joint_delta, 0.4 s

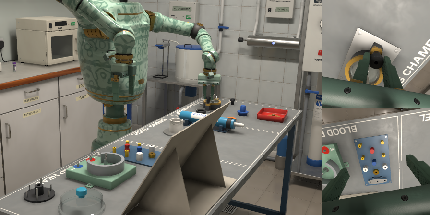R joints 6 121 -28 120 125 -62 33, 308 -479 225, 0 0 -100, 0 100 0, 110. L joints 82 48 -104 105 -129 83 -43, 426 232 75, 0 0 -100, -99 -16 0, 24. Torso joints 389. Base. Camera 1057 -1883 601, -38 89 -26, 92 40 3

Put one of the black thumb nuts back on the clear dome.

L557488421498554442001487 B500500500
